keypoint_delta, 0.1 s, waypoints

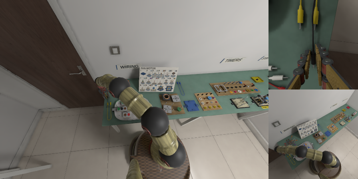R -305 903 501, 0 100 0, -96 0 -26, 11. Base. Camera 931, 0 83 55, 100 -1 0

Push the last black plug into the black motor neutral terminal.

R500470499496500501504500503 B500501500
